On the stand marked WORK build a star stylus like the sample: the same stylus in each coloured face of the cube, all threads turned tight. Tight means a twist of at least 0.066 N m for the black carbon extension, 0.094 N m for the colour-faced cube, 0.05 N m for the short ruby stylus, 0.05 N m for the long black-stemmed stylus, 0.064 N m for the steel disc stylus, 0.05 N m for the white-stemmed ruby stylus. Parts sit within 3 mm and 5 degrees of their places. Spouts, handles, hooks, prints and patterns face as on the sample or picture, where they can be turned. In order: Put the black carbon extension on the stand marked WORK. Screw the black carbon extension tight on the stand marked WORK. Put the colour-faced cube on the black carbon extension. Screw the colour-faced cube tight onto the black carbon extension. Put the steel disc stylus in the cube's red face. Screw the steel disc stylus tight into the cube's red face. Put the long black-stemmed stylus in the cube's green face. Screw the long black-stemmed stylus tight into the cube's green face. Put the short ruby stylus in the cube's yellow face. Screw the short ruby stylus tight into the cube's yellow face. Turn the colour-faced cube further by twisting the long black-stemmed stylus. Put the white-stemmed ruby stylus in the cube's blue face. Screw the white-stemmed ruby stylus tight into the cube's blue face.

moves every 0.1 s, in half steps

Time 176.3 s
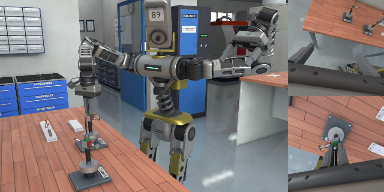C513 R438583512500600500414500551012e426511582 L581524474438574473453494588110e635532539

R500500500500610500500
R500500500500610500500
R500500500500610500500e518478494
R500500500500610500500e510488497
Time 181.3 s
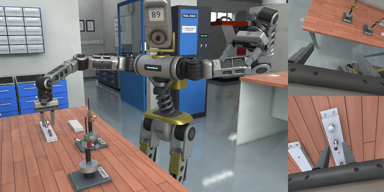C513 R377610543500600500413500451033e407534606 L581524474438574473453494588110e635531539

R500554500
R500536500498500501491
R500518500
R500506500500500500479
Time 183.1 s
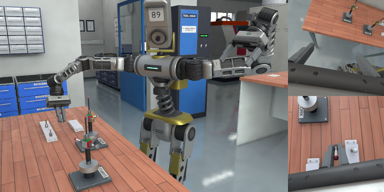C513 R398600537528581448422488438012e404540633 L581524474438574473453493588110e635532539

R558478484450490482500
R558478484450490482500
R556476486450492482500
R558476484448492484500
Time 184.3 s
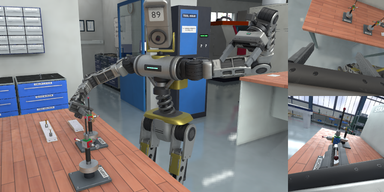C513 R432588523549500413422455457012e411569641 L581524474439574473453494588110e635532539

hold
hold
R504500492498500501500
R510498483
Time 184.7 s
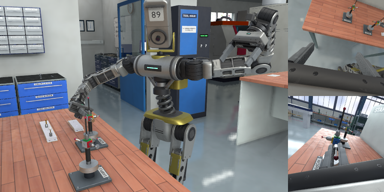C513 R432588522549499413422454457012e411570640 L581524474439574473453494588110e635532539

R513498480500500503500
R511498482498500504500
R509498486
R504500489
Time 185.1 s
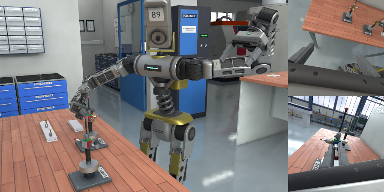C513 R434587518549499413423453457012e411571637 L581524474439574473453494588110e635532539

R504500492
R505500494504500492500
R503500498525500457500
R502500499545500419500
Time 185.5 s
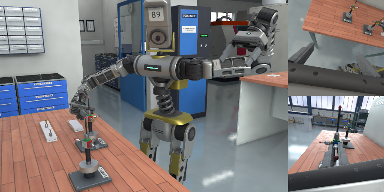C513 R435587517548500413415477453012e410571635 L581524474439574473453494588110e635532539

R502500499555500402500
R502500499557498398500e486468488
R502500499557500398500
R502500499557500398500
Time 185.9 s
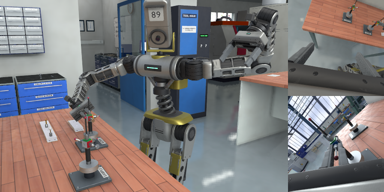C513 R435587517548500413430561462012e408565634 L581524474439574473453494588110e635532539

R502502499557500398500
R500502497555498400500e489468486
R502502499555498400500
R502502499558500400500
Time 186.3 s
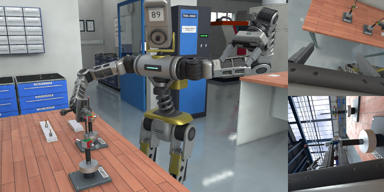C513 R435588517549500413497600498012e406559631 L581524474439574473453494588110e635532539

R502502499558500400500
R502502499557500398500
R502502499557498398500e494474482
R502504499555498400500
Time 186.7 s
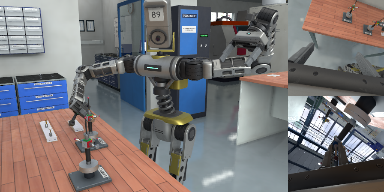C513 R435588517550499413566566537012e405554628 L581524474439574473453494588110e635532539

R502502499556500401500
R503502500558500400500e496476485
R503502500557498398500
R503502500557498398500
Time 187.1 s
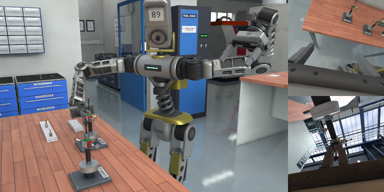C513 R435588517549499413586483549012e404549625 L581524474439574473453494588110e635531539

R503502500558498400500e498474484
R503502500558498400500
R503502500557500398500e500496493
R503502500555500400500e500504500
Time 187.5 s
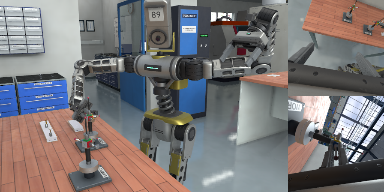C513 R435588517549499413543413525012e404545623 L581524474439574473453494588110e635532539

R503500500555498400500e500504500
R503500500557498398500e500502500
R503500500557498398500
R503500500553498406500
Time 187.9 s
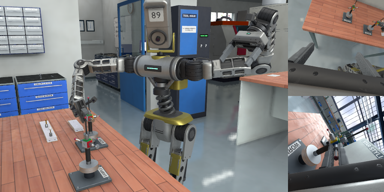C513 R435588517549499413469406483012e404544622 L581524474439574473453494588110e635532539

R503500500532500442500
R503500500510500480500
hold
hold
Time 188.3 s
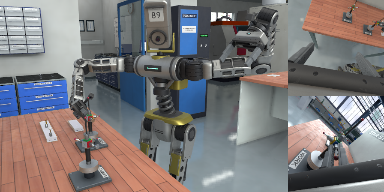C513 R435588517548499412453415475012e404543622 L581524474439574473453494588110e635532539

R503500500498498501509
hold
hold
hold
R500500500496500508500
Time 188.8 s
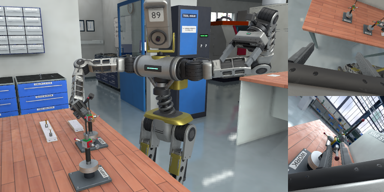C513 R435588517549499413454415475021e404543621 L581524474439574473453494588110e635532539

R500500500477500542500
R498500501456500578500
R497500500447502594500
R500500500447502596500
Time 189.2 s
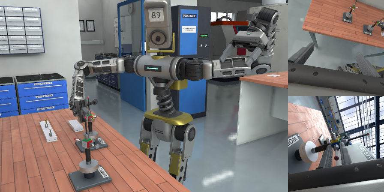C513 R435588517549499413501400502021e404547624 L581524474439574473453494588110e635532539

R500500500447500599500
R500500500447500599500
R500500500445500598500
R498500501447500596500e504518512
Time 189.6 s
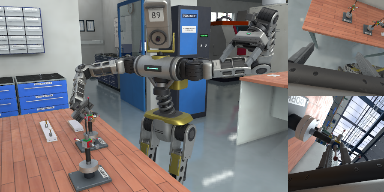C513 R435588517549499413567436538021e404553628 L581524474439574473453494588110e635532539

R498500501447500596500
R500500500445500598500
R500502500445500598500
R500500500445500598500
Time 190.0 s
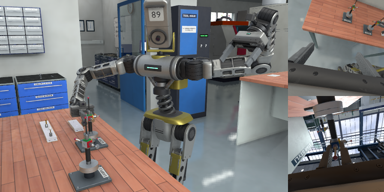C513 R435588517549500413586515549021e406557630 L581524474439574473453494588110e635532539

R500500500445502598500e506518511
R500500500446500595500
R500500500447500596500
R500502500445500598500
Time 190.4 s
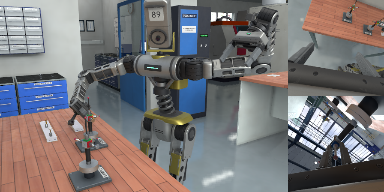C513 R435588517549500413547585526021e407562632 L581524474439574473453493588110e635531539

R500500500445500598500
R500500500445500598500
R500500500445500598500
R500500500446500595500
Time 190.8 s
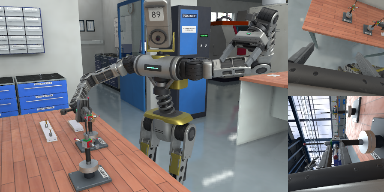C513 R435588517549500413474596485021e409568635 L581524474439574473453494588110e635531539

R500500500446500595500e509522506
R500500500445500598500
R500500500445500598500
R501500502448500591500
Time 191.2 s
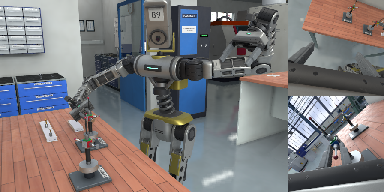C513 R435588517549500413421541455021e412574636 L581524474438574473453494588110e635532539

R500500500461500571500
R500500500473500547488
R500500500485500524500
hold
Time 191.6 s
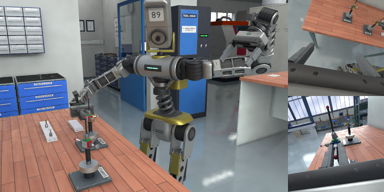C513 R435588517549500413413496451012e414577636 L581524474439574473453493588110e635532539

hold
hold
hold
R503500500523500458500
R503500500547500418500e485470496
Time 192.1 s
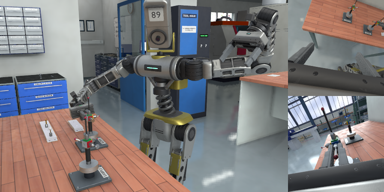C513 R435588517549499413415521452012e413576636 L581524474439574473453494588110e635532539

R502500499554500405500
R500500500555500402500
R500500500555500402500
R500500500554500405500
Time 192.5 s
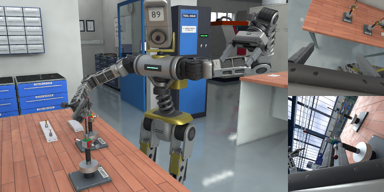C513 R435588517549499413457587476012e410570635 L581524474439574473453494588110e635531539

R500500500554500405500
R500500500553500404500
R500502500553500404500e487470490
R500502500554498405500
